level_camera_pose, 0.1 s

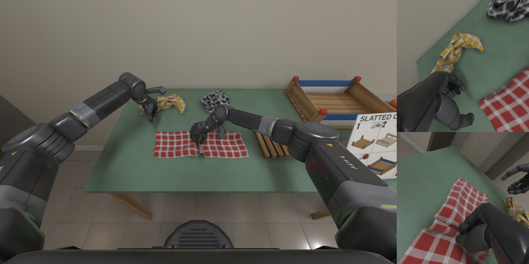R -1 603 432, -3 100 0, -100 -3 0, 0, tips 14 35 125, 21 49 125, 2 49 125, -13 47 122, -28 49 109. L -223 511 518, 0 96 -26, 0 -26 -96, 50, tips 15 -14 124, 21 -79 125, 4 -79 125, -13 -80 121, -28 -82 109. Base. Head 0 50. Camera 620, 0 77 64, 100 0 0
R500651358497600500400497500000t500500500i500500500m500500500r500500500l500500500 L444628379500596474500474404050t500500500i500500500m500500500r500500500l500500500 B500500500 E500500

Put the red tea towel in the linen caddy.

R500651358498600500400498500000t506539481i498479490m502491495l500501500 L444628380500596474500474404050i500501500
